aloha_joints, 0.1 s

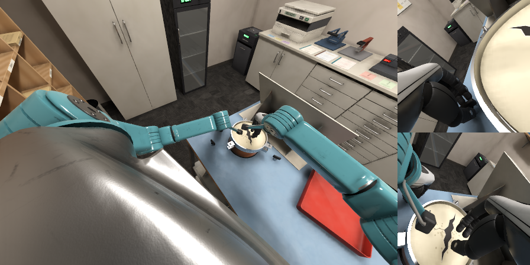R joints 67 4 -80 83 33 -71 55, 496 89 144, -1 0 -100, 91 42 -1, 16, tips 15 31 124, 21 62 125, 4 62 125. L joints 22 24 -34 96 -6 -79 64, 504 247 31, 5 3 -100, -87 -49 -6, 17, tips 14 -31 124, 22 -62 126, 4 -62 125. Torso joints 389. Base. Camera 96 48 614, 42 38 -82, 67 -74 0
[0.390, 0.416, -0.597, 1.672, -0.105, -1.379, 1.120, 0.17, 0.014, -0.031, 0.124, 0.022, -0.062, 0.126, 0.004, -0.062, 0.125, 1.168, 0.065, -1.398, 1.447, 0.577, -1.245, 0.954, 0.17, 0.015, 0.031, 0.124, 0.021, 0.062, 0.125, 0.004, 0.062, 0.125, 0.389, 0.000, 0.000, 0.000]

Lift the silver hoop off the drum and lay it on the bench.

[0.391, 0.420, -0.596, 1.680, -0.100, -1.384, 1.114, 0.17, 0.015, -0.031, 0.124, 0.021, -0.062, 0.126, 0.004, -0.063, 0.125, 1.167, 0.072, -1.397, 1.459, 0.577, -1.248, 0.956, 0.17, 0.015, 0.031, 0.124, 0.021, 0.063, 0.125, 0.004, 0.062, 0.125, 0.389, 0.000, 0.000, 0.000]
